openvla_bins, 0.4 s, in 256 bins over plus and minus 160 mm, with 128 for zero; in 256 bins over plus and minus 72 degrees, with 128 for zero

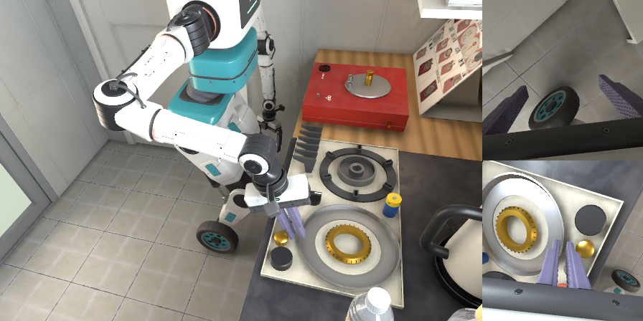R 129 166 797, 38 69 62, -92 19 35, 12. L 147 -88 1838, 4 75 66, 70 45 -56, 128. Base. Camera 1512, -8 -72 -69

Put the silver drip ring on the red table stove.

136 142 140 128 128 128 23 128 128 128 128 128 128 255 128 128 128
